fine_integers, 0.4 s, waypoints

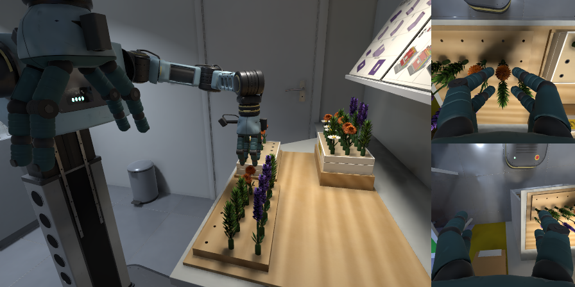R 439 -251 346, 0 0 -100, 0 100 0, 112, tips 19 -66 131, 19 66 131, -19 66 131, -19 -66 131. L 505 180 152, 0 0 -100, -9 100 0, 28, tips 19 22 131, 19 -22 131, -19 -22 131, -19 22 131. Base. Camera 685 -422 413, -41 85 -32, 91 42 -6
43856,-25136,34625,-5,-31402,8,11170,1858,-6588,13114,1857,6572,13120,-1857,6571,13121,-1857,-6573,13120,50469,18042,15165,-1411,31352,14,2767,1878,2183,13085,1857,-2204,13080,-1857,-2201,13077,-1857,2186,13075,0,0,0

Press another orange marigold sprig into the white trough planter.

43836,-25067,34651,-6,-31412,12,11170,1858,-6583,13116,1857,6567,13123,-1857,6567,13123,-1857,-6567,13123,50469,18042,11765,-1632,31399,-85,2506,1878,2057,13079,1857,-1910,13028,-1857,-1906,13024,-1857,1942,13022,-8,-1,-1
